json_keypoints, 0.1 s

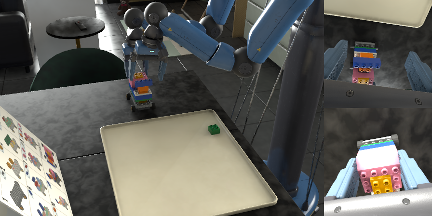R 509 -186 864, 0 0 -100, -100 -2 0, 62. L 511 2 945, 16 -8 -98, 99 1 16, 94. Base. Camera 747 1131 1542, -21 -82 -53, -97 26 -1
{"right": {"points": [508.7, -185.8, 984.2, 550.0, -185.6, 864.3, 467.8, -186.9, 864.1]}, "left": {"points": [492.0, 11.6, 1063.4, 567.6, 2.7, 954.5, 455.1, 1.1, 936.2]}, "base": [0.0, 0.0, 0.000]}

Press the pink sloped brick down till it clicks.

{"right": {"points": [509.1, -185.8, 984.1, 545.3, -185.8, 864.1, 472.8, -186.8, 864.1]}, "left": {"points": [491.9, 11.6, 1063.5, 567.5, 2.7, 954.6, 455.0, 1.1, 936.3]}}
